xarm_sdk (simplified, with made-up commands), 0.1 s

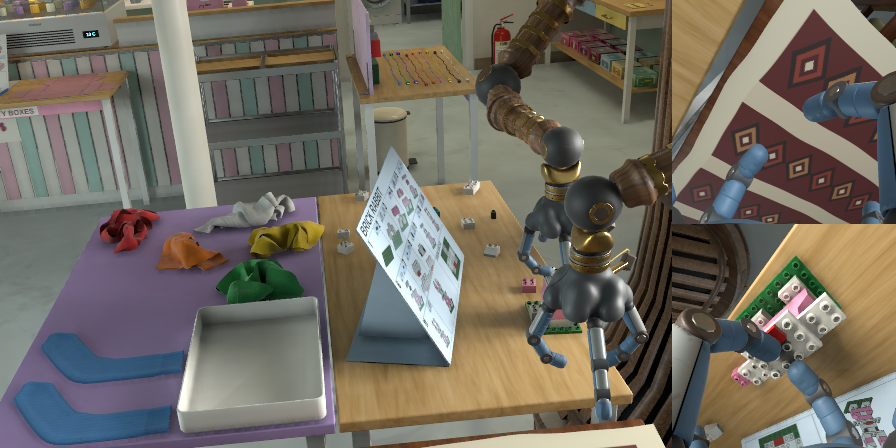R 368 318 108, 0 0 -100, 99 -11 0, 17, tips 0 -18 162, 146 0 157, 0 19 162, -146 0 158. L 451 706 158, 0 0 -100, -99 15 0, 53, tips 0 36 166, 146 0 158, 0 -36 166, -146 0 158. Base. Camera 858 1739 909, -2 -91 -41, -99 6 -8
right.set_servo_cartesian([367.7, 317.5, 107.8, -179.8, 0.3, 83.9])
right.set_gripper_position(73)
right.move_thumb(0.0, -17.9, 161.7)
right.move_index(145.9, 0.0, 157.4)
right.move_middle(0.2, 18.6, 162.4)
right.move_ring(-145.7, 0.0, 157.8)
left.set_servo_cartesian([451.2, 706.1, 157.8, 179.9, 0.0, -98.9])
left.set_gripper_position(229)
left.move_thumb(0.0, 36.2, 166.1)
left.move_index(145.7, 0.0, 157.7)
left.move_middle(0.1, -36.1, 166.2)
left.move_ring(-145.6, 0.0, 157.6)
base.move(0.0, 0.0, 0.0)

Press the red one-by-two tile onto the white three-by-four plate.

right.set_servo_cartesian([368.0, 317.8, 105.0, -179.9, 0.3, 83.9])
right.set_gripper_position(76)
right.move_thumb(0.0, -18.9, 162.7)
right.move_index(146.0, 0.0, 157.3)
right.move_middle(0.2, 18.8, 162.3)
right.move_ring(-145.9, 0.0, 158.2)
left.set_servo_cartesian([451.4, 706.0, 157.7, 179.9, -0.1, -98.9])
left.move_thumb(0.0, 36.3, 166.1)
left.move_index(145.9, 0.0, 158.1)
left.move_middle(0.1, -36.4, 165.7)
left.move_ring(-146.1, 0.0, 158.3)
base.move(-0.1, 0.0, 0.0)
